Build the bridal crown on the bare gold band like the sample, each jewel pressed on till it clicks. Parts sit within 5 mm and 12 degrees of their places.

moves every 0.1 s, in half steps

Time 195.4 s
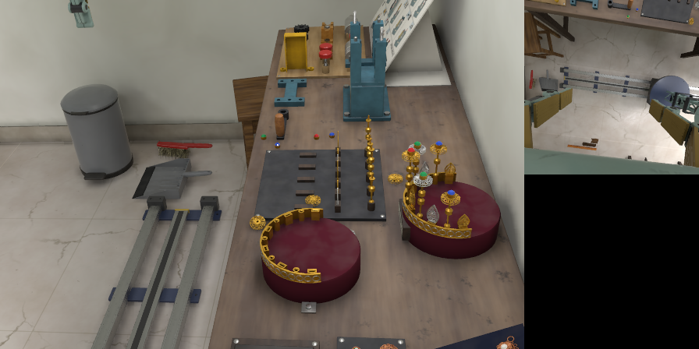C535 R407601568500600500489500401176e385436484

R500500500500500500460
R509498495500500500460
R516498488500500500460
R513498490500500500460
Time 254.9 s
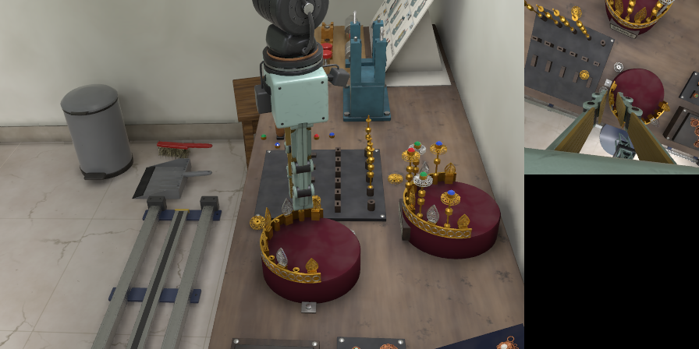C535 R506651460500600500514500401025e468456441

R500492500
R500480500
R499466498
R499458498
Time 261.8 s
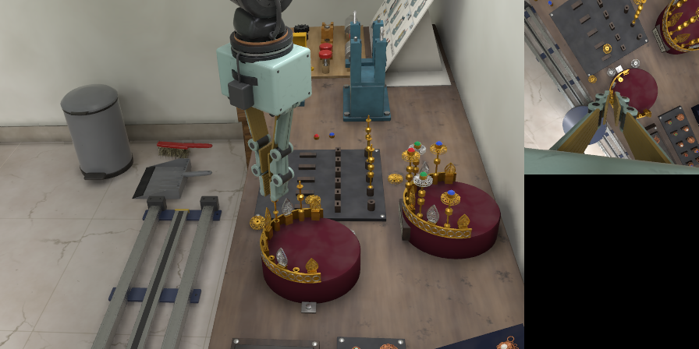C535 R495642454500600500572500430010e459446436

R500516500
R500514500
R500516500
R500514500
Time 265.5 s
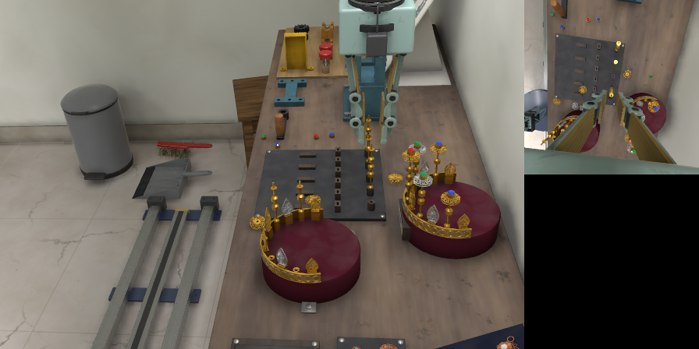C535 R541640487500600500599500489026e473467449

R500552500
R500554500
R501540502
R500526500
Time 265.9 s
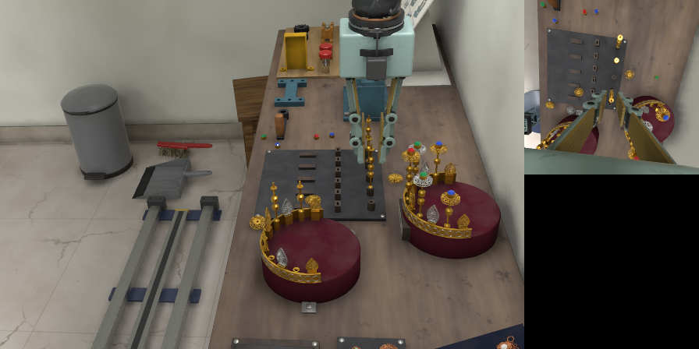C535 R541650487499600500599501489026e477473452

R500510500
hold
hold
R500500500502500499475
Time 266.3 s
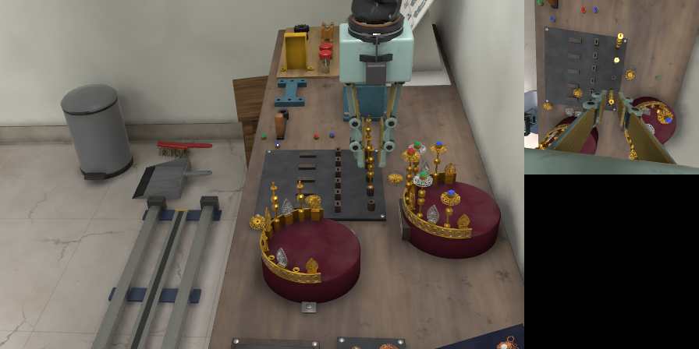C535 R541651487500600500599500489026e478474452

hold
R500500500500500500500
hold
hold
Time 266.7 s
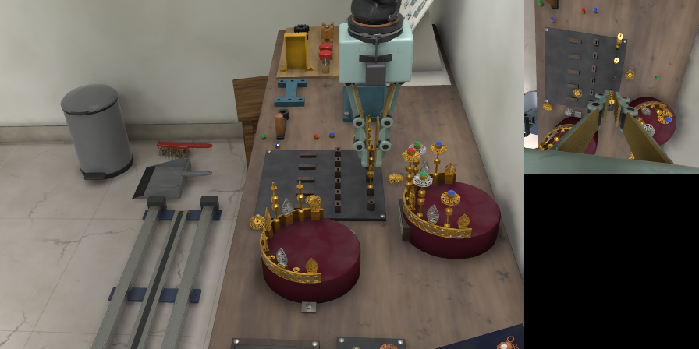C535 R541652487500600500599500489011e478474452

hold
R500498500
R500486500
R499468498
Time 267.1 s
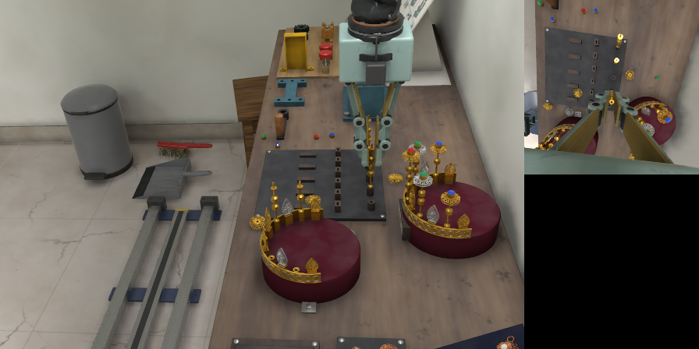C535 R541651487500600500599500489010e477473452

R492446493
R482432485
R465422471
R454416459
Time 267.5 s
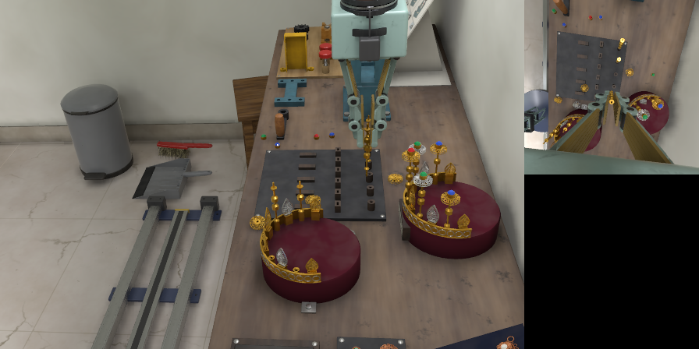C535 R537637484501600501599499489010e470462447

R446418453
R442422450
R440428447
R436430444
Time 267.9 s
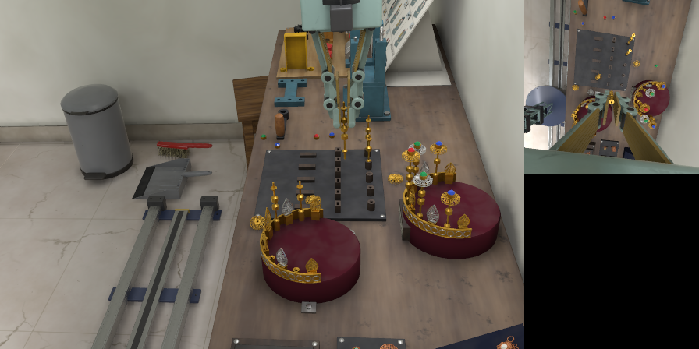C535 R525620473502600502599498489010e457444437

R433436442
R430442441
R427452436
R423466433
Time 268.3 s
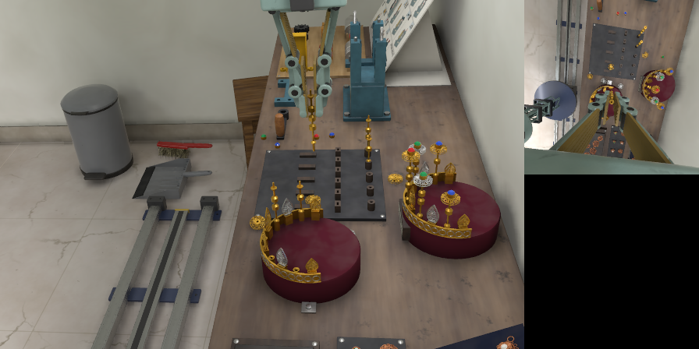C535 R511607461502600502599498489010e443430427

R420492432
R424520435
R439554445
R451580459
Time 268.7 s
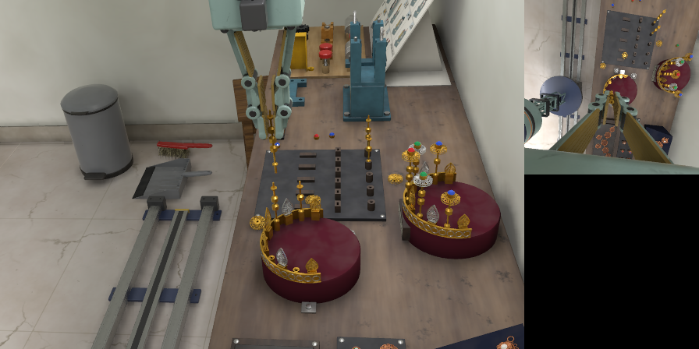C535 R495610447501600502599499489010e437426421

R469594474
R482592485
R491576492
R495560496
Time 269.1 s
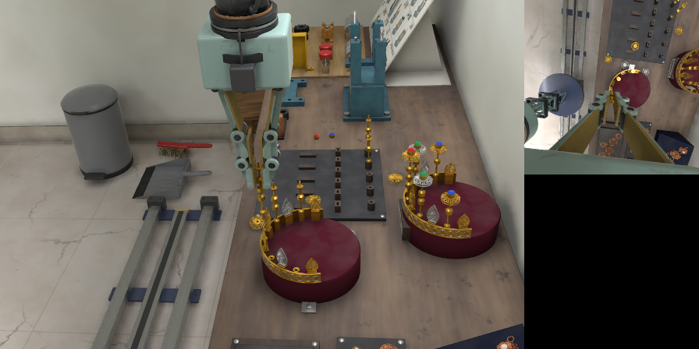C535 R490630443500600500599500489010e450435426

R496540497
R500524500
R500510500
hold
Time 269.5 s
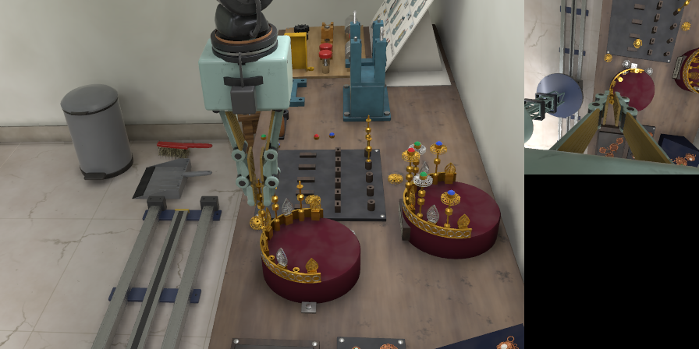C535 R490636443500600500599500489010e455439428

R500500500
hold
hold
R500506500
R500514500
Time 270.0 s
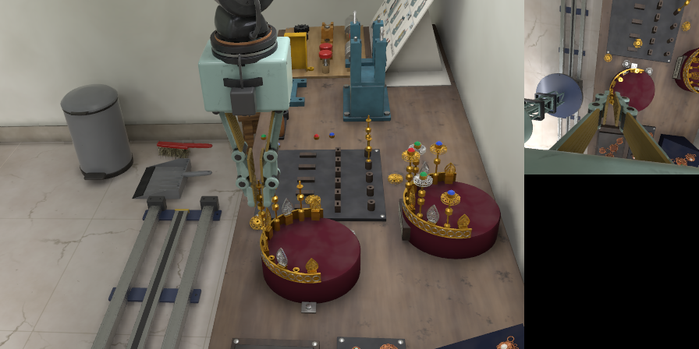C535 R490637443500600500599500489010e456440428

R503518501
R500516500
R500514500
R500514500
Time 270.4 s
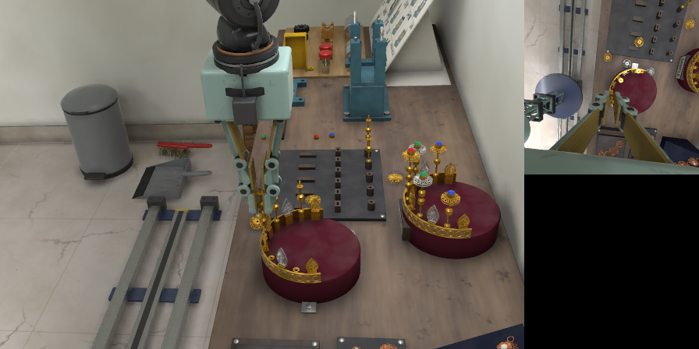C535 R490640443500600500599500489010e458442429

R500514500
R500512500
hold
R500504500
hold
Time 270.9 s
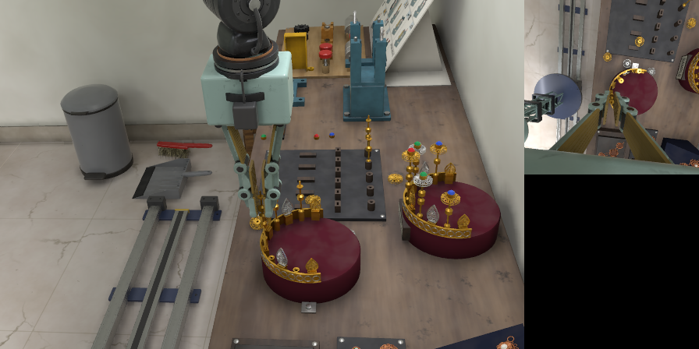C535 R490642443500600500599500489010e460444430

hold
R500504500500500500515
hold
hold
hold
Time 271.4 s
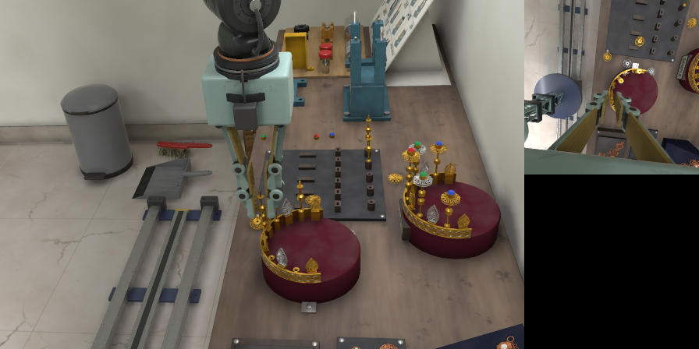C535 R490642443500600500599500489025e460444430

hold
hold
R500492500
R500478500
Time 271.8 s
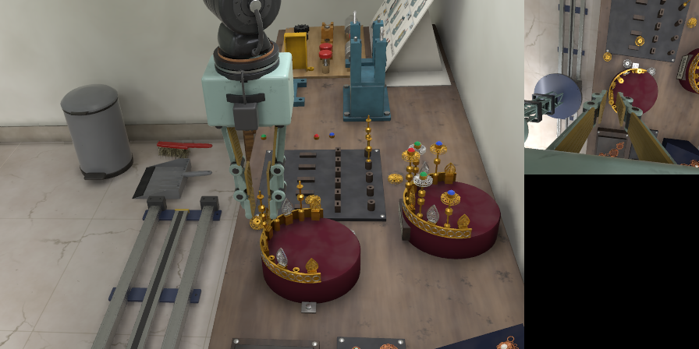C535 R490642443500600500599500489026e460444430

R500462500
R500452500
R504450507
R514454520
